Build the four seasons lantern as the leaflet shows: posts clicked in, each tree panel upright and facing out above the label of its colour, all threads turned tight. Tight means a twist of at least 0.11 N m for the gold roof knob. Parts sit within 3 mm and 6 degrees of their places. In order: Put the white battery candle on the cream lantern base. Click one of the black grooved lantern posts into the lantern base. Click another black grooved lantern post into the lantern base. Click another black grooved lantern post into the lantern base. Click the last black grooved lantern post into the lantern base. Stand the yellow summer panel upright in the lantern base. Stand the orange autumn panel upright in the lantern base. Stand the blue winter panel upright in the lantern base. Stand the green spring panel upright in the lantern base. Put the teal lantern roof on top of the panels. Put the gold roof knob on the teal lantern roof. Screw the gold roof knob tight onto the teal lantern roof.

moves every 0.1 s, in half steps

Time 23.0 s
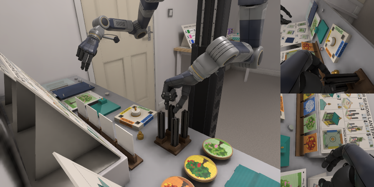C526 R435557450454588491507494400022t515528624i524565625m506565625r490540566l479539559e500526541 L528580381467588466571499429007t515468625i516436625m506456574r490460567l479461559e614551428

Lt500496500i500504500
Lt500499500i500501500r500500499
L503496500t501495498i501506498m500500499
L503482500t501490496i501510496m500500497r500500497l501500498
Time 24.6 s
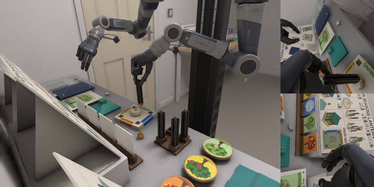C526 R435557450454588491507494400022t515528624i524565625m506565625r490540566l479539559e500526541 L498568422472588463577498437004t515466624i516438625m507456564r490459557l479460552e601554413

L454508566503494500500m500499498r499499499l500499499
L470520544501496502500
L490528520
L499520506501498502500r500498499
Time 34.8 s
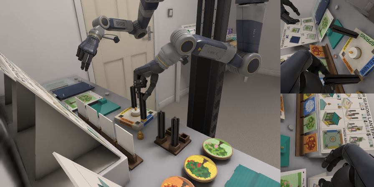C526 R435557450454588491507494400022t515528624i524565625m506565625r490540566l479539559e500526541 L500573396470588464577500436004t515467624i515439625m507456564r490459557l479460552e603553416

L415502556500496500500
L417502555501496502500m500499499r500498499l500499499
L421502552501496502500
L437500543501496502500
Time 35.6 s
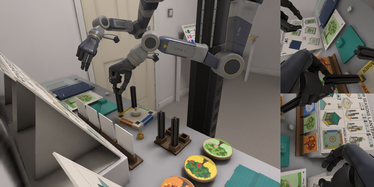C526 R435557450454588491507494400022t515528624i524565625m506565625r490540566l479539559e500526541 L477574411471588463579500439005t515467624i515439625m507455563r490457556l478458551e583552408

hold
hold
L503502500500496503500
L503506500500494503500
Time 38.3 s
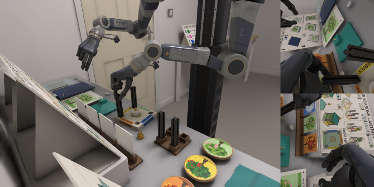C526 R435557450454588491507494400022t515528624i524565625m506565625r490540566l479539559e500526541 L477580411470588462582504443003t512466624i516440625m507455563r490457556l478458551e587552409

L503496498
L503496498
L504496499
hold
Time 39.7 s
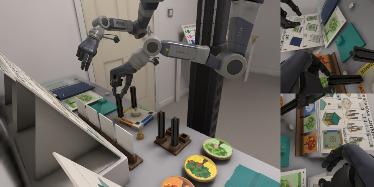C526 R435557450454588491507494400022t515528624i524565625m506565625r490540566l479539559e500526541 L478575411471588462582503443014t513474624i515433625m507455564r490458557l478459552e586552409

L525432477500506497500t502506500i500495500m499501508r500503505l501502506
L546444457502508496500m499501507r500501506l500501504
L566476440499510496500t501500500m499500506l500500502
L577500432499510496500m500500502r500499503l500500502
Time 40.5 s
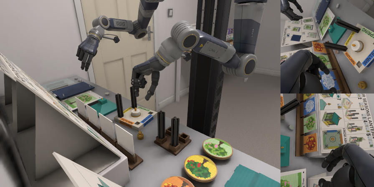C526 R435557450454588491507494400022t515528624i524565625m506565625r490540566l479539559e500526541 L504568385471589466574498433019t515477624i515429625m506457574r490459565l479460559e597553412

L574508432499508496500
L564508442500506497500l500501501
L547506456500504497500
L529504475500504497500
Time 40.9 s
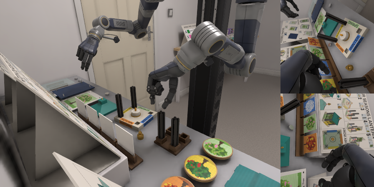C526 R435557450454588491507494400022t515528624i524565625m506565625r490540566l479539559e500526541 L516570373471590467571497429019t515477624i515429625m506457574r490460566l479461560e599554414

L513500491
hold
hold
L503502500
L507510500498500504500t500497500i500503500
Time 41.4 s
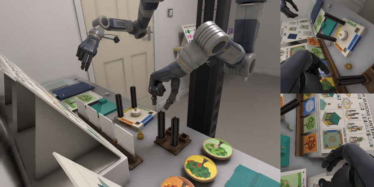C526 R435557450454588491507494400022t515528624i524565625m506565625r490540566l479539559e500526541 L517570373471590467570497429019t515477624i515429625m506457574r490460566l479461560e599554414

L512520499499500508500t502486497i502514497m500500498r500500498l500499498
L509528499t500497500i500504500m500500501r499500500l501500500
L502532496500500503500t501486497i501514496m500500498r500500499l501500498
L498530494t499506502i498494502m500500501r500500501l500500501
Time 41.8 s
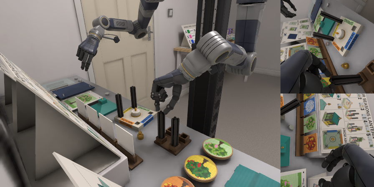C526 R435557450454588491507494400022t515528624i524565625m506565625r490540566l479539559e500526541 L518576372467589467570499429006t515469623i516438624m506457573r490460565l479461559e602553417

L498524497i499494501m500500501
L502518499500500500500t500508502i499492502r500500501l500500501
Lt500503500i500497500
L503498500
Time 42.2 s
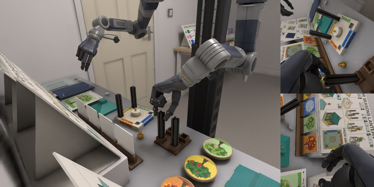C526 R435557450454588491507494400022t515528624i524565625m506565625r490540566l479539559e500526541 L517579371467588467570499429015t515475624i515432625m506457574r490460566l479461560e603553418

hold
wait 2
L502500499t500496500i500504500
hold
Lt500496500i500504500
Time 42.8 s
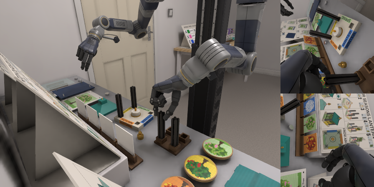C526 R435557450454588491507494400022t515528624i524565625m506565625r490540566l479539559e500526541 L517579371467588466570499429011t515472624i515435625m506457574r490460566l479461560e602553418

L503500500t500496500i500504500
Li500504500
Lt500497500i500505500
Lt500501500i500501500
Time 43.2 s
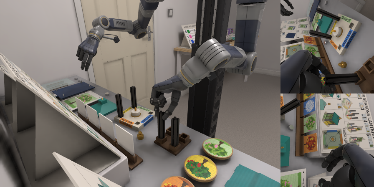C526 R435557450454588491507494400022t515528624i524565625m506565625r490540566l479539559e500526541 L517579371467588466570499429006t515469624i515438626m506457574r490460566l479461560e602553418

L503496500t501495499i501505499m500500499r500500499l500500499
L503482500t501490497i501509497m500500497r500500497l501500497
L498466504t502487496i502512496
L482464523500494500500t501488496m500500497r500500497
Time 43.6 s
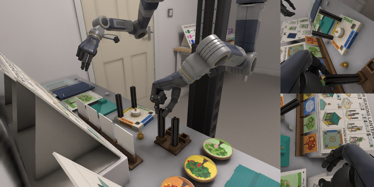C526 R435557450454588491507494400022t515528624i524565625m506565625r490540566l479539559e500526541 L517576372467588467570499429005t515468624i516440625m506456572r490460563l479461557e602553417

L461470545500490500500t501487497i502512496m500500497r500500497l501500497
L448486562500488500500m500500497
L441498569500488500500m500500497r500500497
L441506572500490500500m500500497r500500497l500500498
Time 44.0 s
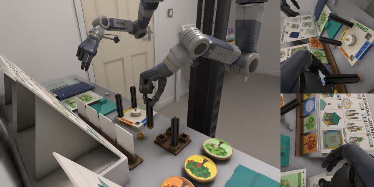C526 R435557450454588491507494400022t515528624i524565625m506565625r490540566l479539559e500526541 L506572384471589464576499435004t515468624i516440625m506456569r490460560l479461555e602554415

L445506567500490503500
L457504553500492503500m500500497r500499498l500499498
L471500538500494500500
L487500519m500500497r499499498
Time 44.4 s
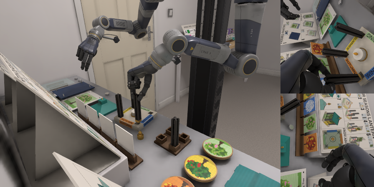C526 R435557450454588491507494400022t515528624i524565625m506565625r490540566l479539559e500526541 L496574396473588462580498440004t515467624i516440625m506456565r491459558l479460552e599554413

hold
L503498500m500499498r499499499l500499499
L503498500501500502500
hold
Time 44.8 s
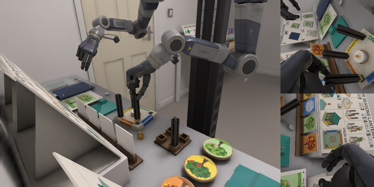C526 R435557450454588491507494400022t515528624i524565625m506565625r490540566l479539559e500526541 L496574397473589462580499440005t515467624i516440625m507455563r490459557l479459551e599554413

L503500498r500498499l500499499
L501504494501500502500
L501510492
L503512493501502502500
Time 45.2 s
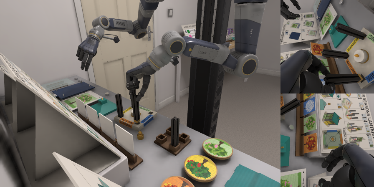C526 R435557450454588491507494400022t515528624i524565625m506565625r490540566l479539559e500526541 L495575396473589463580500440005t515467624i516440625m507455563r490457556l478458551e599554413

L502514499
L503514500
L503512500
hold
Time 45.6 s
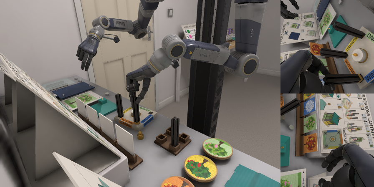C526 R435557450454588491507494400022t515528624i524565625m506565625r490540566l479539559e500526541 L495577396471588463580501440005t514467624i516440625m507455563r490457556l478458550e600553413

hold
hold
L504500499
L506492501
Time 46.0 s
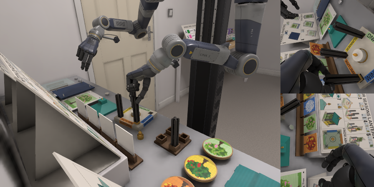C526 R435557450454588491507494400022t515528624i524565625m506565625r490540566l479539559e500526541 L495576396472589463580500440005t514467624i516440625m507455563r490457556l478458550e600554413

L503484500
L503478500
L503484500
L503494500
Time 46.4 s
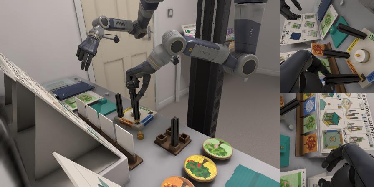C526 R435557450454588491507494400022t515528624i524565625m506565625r490540566l479539559e500526541 L495573396472589463580500440005t515467624i516440625m507455563r490457556l478458550e599554413

hold
hold
L503504500503498498500
L503510500505496496500
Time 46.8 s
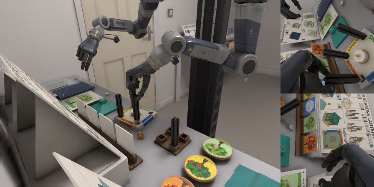C526 R435557450454588491507494400022t515528624i524565625m506565625r490540566l479539559e500526541 L495574396473590464580500440005t515467624i516440625m507455563r490457556l478458550e598554412

L503512500
L503514500
L503514500
L503510500
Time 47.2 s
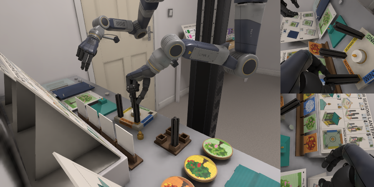C526 R435557450454588491507494400022t515528624i524565625m506565625r490540566l479539559e500526541 L495577396474590465581500441005t515467624i516440625m507455563r490457556l478458550e599554413

L503506500
hold
hold
hold
L503502500t503478492i503521492m500500501r500500501l500500501
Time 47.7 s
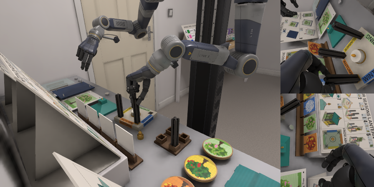C526 R435557450454588491507494400022t515528624i524565625m506565625r490540566l479539559e500526541 L495578396474590465581500441005t515467624i516440625m507455563r490457556l478458550e599554413

L503508500t505467485i506531485
L502512499t505465483i507533483
L503514498t505465483i507534482
L504518499m500500499r500500499
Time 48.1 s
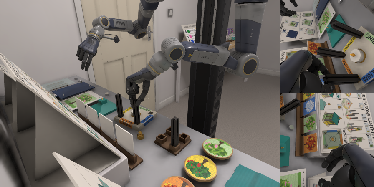C526 R435557450454588491507494400022t515528624i524565625m506565625r490540566l479539559e500526541 L495580396473589464581501441003t514466624i516440625m507455564r490457557l478458551e600553413

L504522499i507535482
hold
hold
hold
L504508499
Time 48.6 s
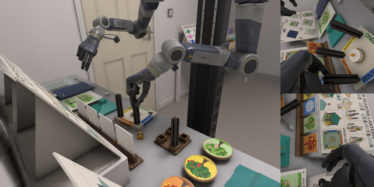C526 R435557450454588491507494400022t515528624i524565625m506565625r490540566l479539559e500526541 L495580396473589464581501441003t513466624i516440625m507455563r490457556l478458551e600554413

L506500501
L506498501
L503496500
L503496500
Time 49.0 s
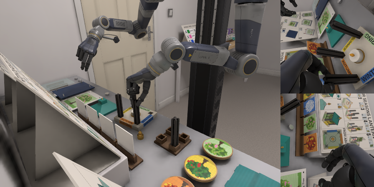C526 R435557450454588491507494400022t515528624i524565625m506565625r490540566l479539559e500526541 L495580396474590465581500441003t514466624i516440625m507455563r490457556l478458551e600554413

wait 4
L503496500t507465483i507534482l501500499
hold
L503496500
hold
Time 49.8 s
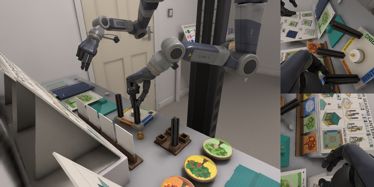C526 R435557450454588491507494400022t515528624i524565625m506565625r490540566l479539559e500526541 L495579396474590465581500441003t515466624i516440625m507455563r490457556l478458551e600554413

hold
L503496500500500500500t504473488i505526488
Lt501490497i501509497
Lt500501500i500499500
L503492500t500502500i500498500
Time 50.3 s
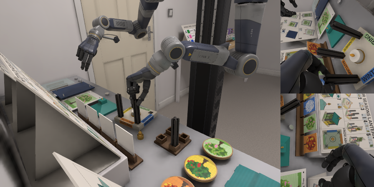C526 R435557450454588491507494400022t515528624i524565625m506565625r490540566l479539559e500526541 L495579396474590465581500441005t515468624i515439626m507455563r490457556l478458551e599554413

L504476499t500503500i500497500
L508458497t500503500i500496500
L526450479500504500500t500509500i499491500m500501505r500502504l500502503
L547452456498510501500t500507500i499494500m500501504r500501504l500501503
